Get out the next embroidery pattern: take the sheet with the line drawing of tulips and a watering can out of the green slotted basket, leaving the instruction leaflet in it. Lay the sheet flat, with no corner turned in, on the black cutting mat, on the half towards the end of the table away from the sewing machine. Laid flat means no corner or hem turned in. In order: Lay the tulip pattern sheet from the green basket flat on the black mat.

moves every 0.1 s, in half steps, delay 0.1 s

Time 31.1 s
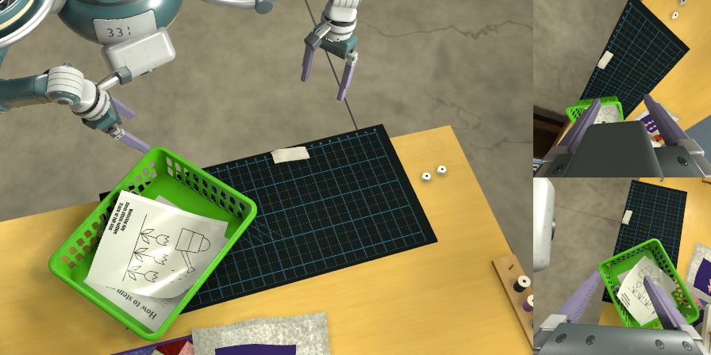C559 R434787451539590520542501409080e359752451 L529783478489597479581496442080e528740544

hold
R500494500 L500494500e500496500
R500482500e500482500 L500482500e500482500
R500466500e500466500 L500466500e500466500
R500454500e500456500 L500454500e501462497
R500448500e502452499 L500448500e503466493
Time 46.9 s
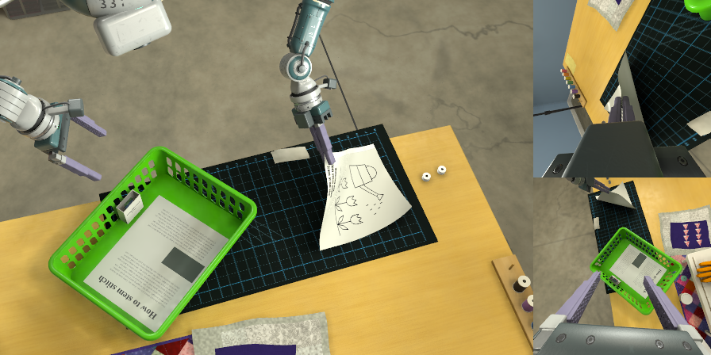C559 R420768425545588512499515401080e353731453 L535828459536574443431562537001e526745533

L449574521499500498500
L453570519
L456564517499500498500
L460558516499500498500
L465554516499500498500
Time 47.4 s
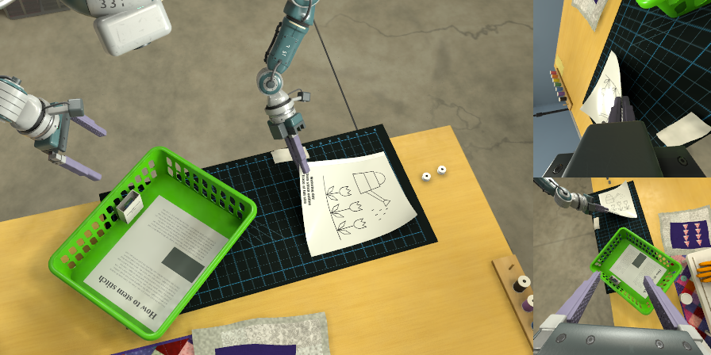C559 R421768425545588512499515401080e353731453 L523847464537573442432564536001e518760531

L468548513499500498500
L470544512499500498500
L476536511
L482530509499498498514
L487520506
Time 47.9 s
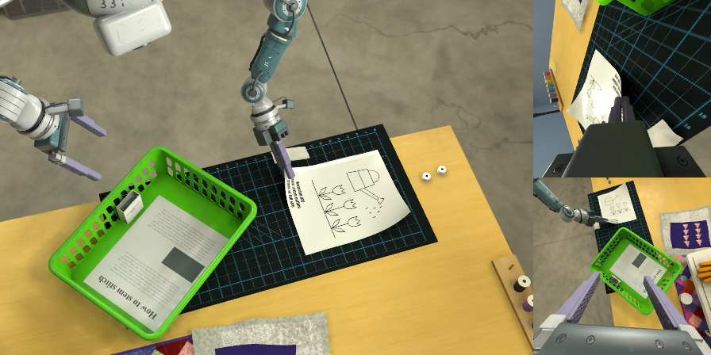C559 R420768425545588512499515401080e353731453 L515858467538571441433565536001e509770530

L491514504500500500500
hold
hold
hold
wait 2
L495498503
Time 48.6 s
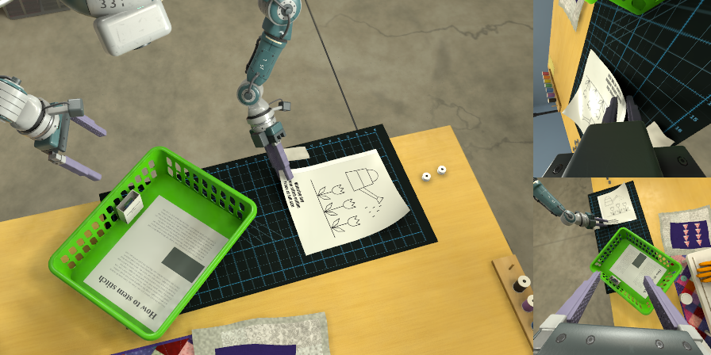C559 R420768425545588512499515401080e353731453 L514860468539571441433566535015e506772530

L485494507503500501503
L475486514504500502500e511490502
L470476517504500502521
L471458514505500504500
L478442510508500505539
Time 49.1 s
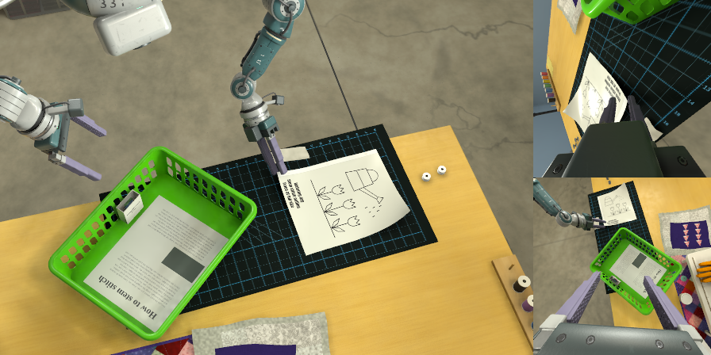C559 R420768425545588512499515401080e353731453 L508856470538573443432564537026e508770531

L491430501508500505500
L501430497508500505530
L502442496506500506500
L502462496505500504500
L501482497
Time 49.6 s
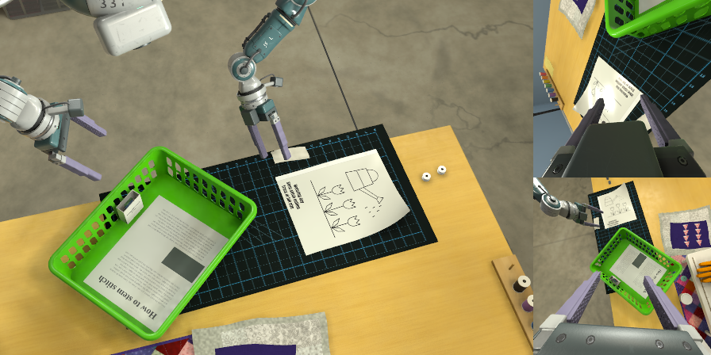C559 R421768425545588512499515401080e353731453 L506840471534579448429558541069e517761533

hold
hold
hold
hold
hold
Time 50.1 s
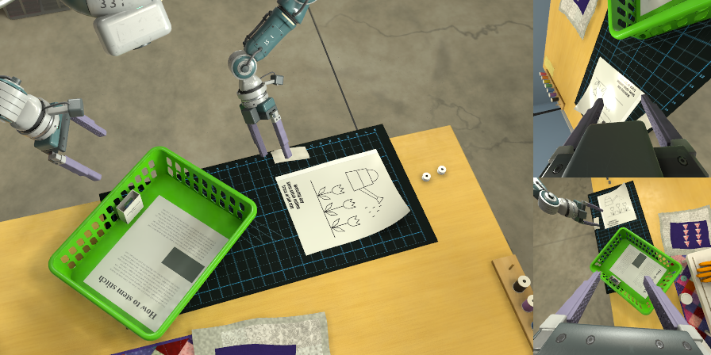C559 R420768425545588512499515401080e353731453 L506839471534579449429557541070e518759533

hold
hold
hold
hold
hold
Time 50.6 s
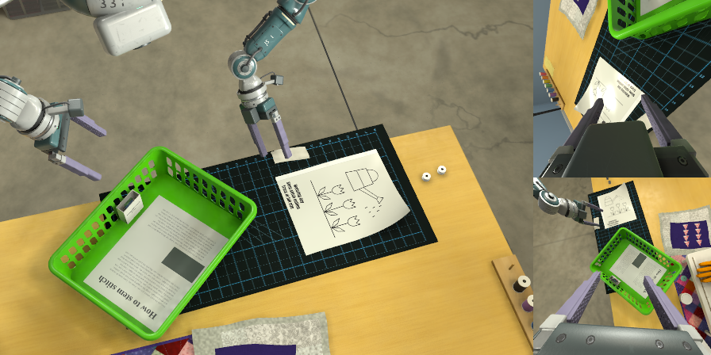C559 R421768425545588512499515401080e353731453 L506839471534579449429557541070e518759533

done
